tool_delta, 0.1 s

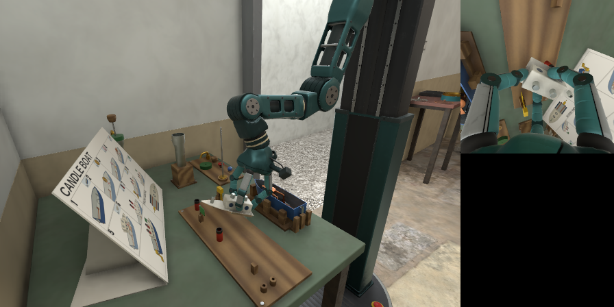R 22 355 534, -31 93 -18, -93 -34 -13, 40, tips 0 -26 151, 25 14 152, -26 15 152. Base. Camera 460, -1 38 93, 100 3 0

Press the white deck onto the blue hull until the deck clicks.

R485486491504495536485t500514494i477489490m522490490 B500500500
